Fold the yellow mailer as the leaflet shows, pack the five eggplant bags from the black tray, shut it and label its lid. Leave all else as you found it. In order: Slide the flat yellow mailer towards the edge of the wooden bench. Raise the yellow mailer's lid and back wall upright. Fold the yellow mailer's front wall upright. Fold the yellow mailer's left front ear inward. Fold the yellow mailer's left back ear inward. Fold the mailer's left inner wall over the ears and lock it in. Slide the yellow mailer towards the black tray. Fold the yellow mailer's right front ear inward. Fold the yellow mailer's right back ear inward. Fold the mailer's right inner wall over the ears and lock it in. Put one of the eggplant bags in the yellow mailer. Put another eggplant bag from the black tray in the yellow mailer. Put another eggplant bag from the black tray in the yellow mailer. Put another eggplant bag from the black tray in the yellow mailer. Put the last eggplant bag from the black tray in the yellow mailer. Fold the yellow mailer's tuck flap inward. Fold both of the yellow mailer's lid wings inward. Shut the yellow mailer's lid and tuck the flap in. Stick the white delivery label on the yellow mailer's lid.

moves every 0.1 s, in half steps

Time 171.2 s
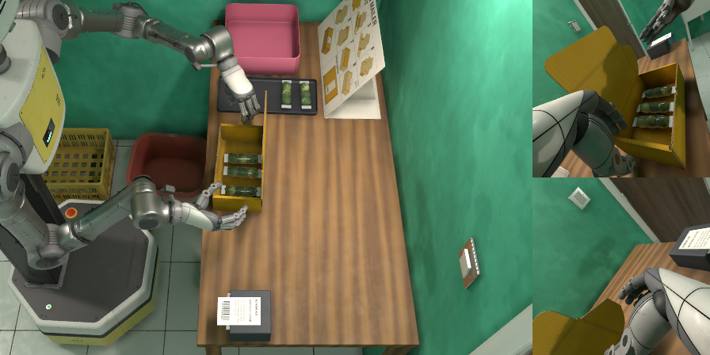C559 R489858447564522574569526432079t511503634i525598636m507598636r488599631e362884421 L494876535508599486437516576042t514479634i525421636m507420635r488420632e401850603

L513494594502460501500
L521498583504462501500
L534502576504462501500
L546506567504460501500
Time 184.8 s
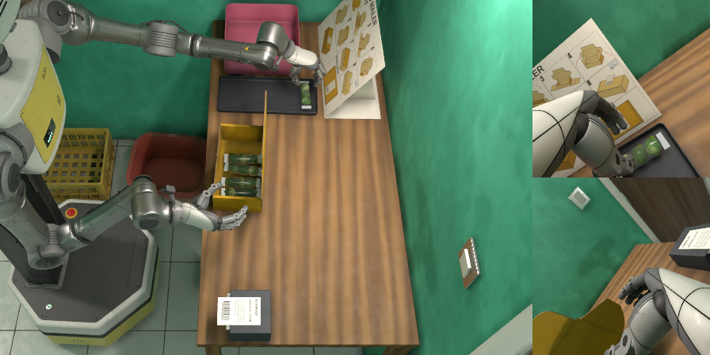C559 R489858447564522574569526432079t511503634i525598636m507598636r488599631e362884421 L549884571510600500401510497042t514478634i525420635m507420635r488420631e431846579

L497504497
L501532496
L501564498
L500574498
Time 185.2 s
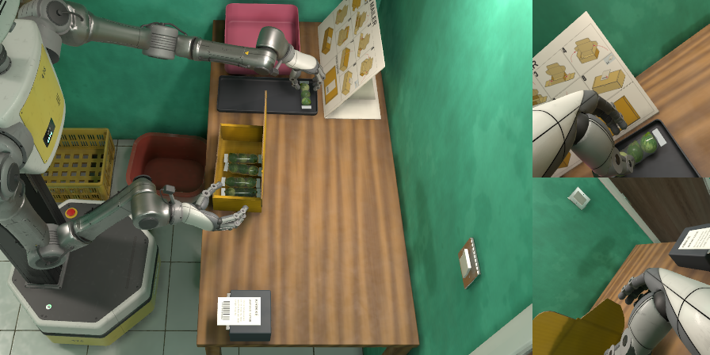C559 R489858447564522574569526432079t511503634i525598636m507598636r488599631e362884421 L549891571510599500401510497042t514478634i525420635m507420635r488420631e431847577

L497562497
L497534497
hold
hold
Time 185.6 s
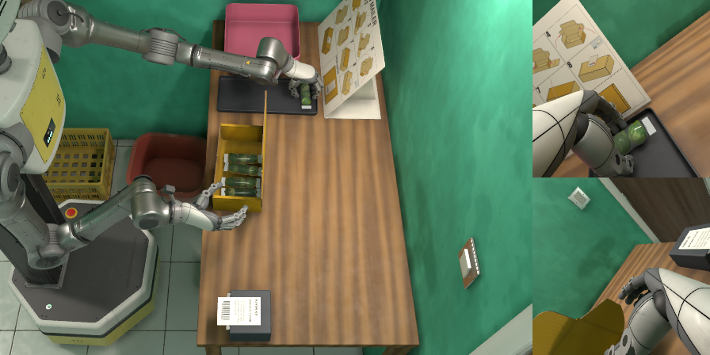C559 R489858447564522574569526432079t511503634i525598636m507598636r488599631e362884421 L549900571510599500401510497042t514478634i525420635m507420635r488420631e431849574

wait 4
L496494499
hold
hold
hold
Lt500498500i500503500m499503500r500503500
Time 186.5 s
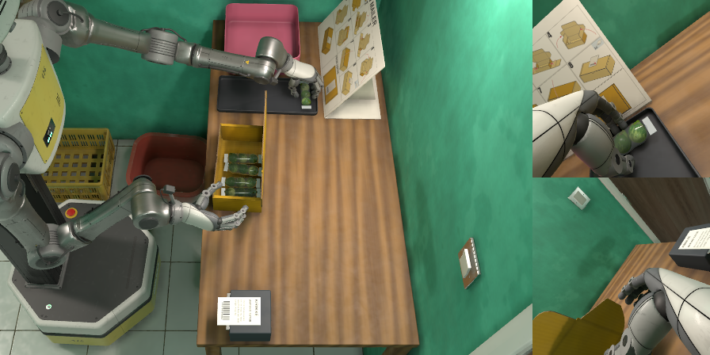C559 R489858447564522574569526432079t511503634i525598636m507598636r488599631e362884421 L549899571510599500401510497042t514478634i525420635m507420635r488420631e431849574

Lt501496500i500504500m499505500r500504500
Li500505500m500505500r500504500
Lt501497500i500504500m500505500r500504500
Lt500497500i500505500m500505500r500504500
